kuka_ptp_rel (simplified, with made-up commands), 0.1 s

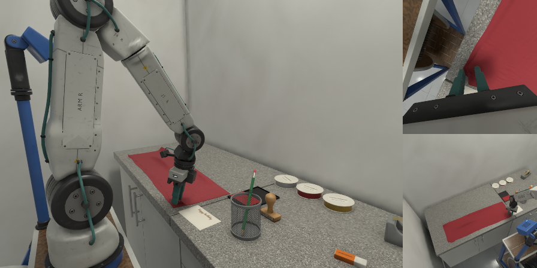R joints -7 2 145 18 42 -137, 525 53 26, -15 19 -97, 76 65 1, 23. Camera 222 -655 402, 49 85 -20, 86 -50 -3

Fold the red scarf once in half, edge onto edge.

GRIP(40.4)
